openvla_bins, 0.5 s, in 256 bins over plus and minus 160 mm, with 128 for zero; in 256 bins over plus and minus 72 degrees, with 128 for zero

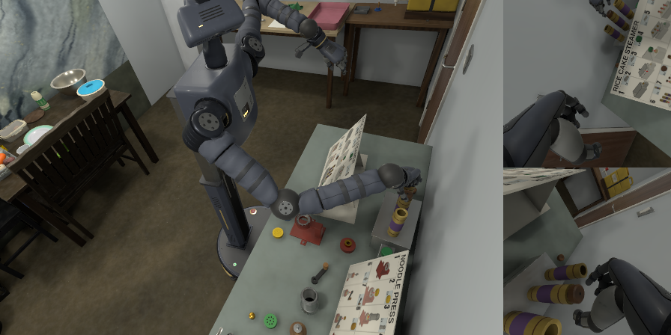R 533 82 1001, 52 68 51, 43 -73 53, 30, tips 15 16 124, 15 78 125, 6 43 73, -10 41 64, -22 40 56. L 375 -424 1267, 45 35 82, -65 -50 58, 32, tips 15 -15 124, 15 -79 126, 6 -43 74, -10 -41 66, -22 -39 59. Base. Camera 1963, -15 -65 -74

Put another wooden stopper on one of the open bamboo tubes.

62 166 80 137 146 155 79 128 128 128 128 128 128 128 128 129 128 128 130 129 128 130 128 128 128 128 128 128 84 128 128 128 128 128 128 128 128 128 128 128 128 128 128 128 128 128 128
